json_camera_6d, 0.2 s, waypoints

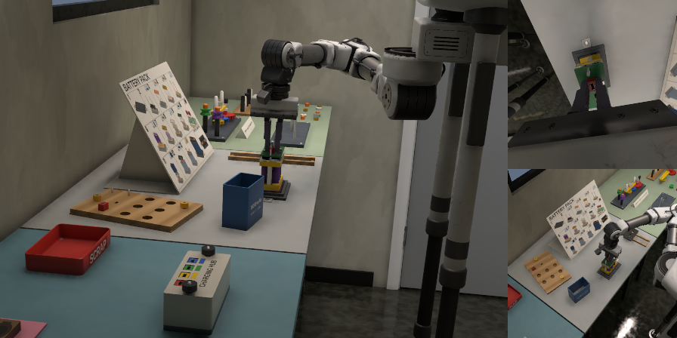R 45 -57 1743, -5 96 27, -99 -9 12, 13. Base. Camera 548, 4 -96 -28
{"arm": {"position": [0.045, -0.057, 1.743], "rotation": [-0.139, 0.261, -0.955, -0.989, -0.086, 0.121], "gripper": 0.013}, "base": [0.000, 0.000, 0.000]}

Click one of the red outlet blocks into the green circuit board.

{"arm": {"position": [0.045, -0.055, 1.743], "rotation": [-0.139, 0.261, -0.955, -0.989, -0.081, 0.122], "gripper": 0.007}, "base": [0.000, 0.000, 0.000]}
